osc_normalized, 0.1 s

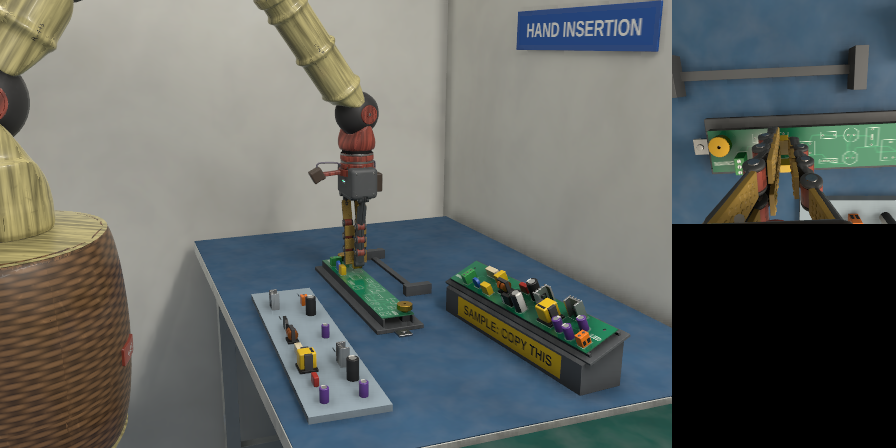R 583 319 57, -1 -1 -100, 24 -97 0, 9. Base. Camera 450 -993 466, 7 97 -25, 100 -7 -2

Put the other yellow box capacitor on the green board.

[0.001, 0.001, -0.014, 0.000, 0.000, 0.000, 1.00, 0.000, 0.000, 0.000]
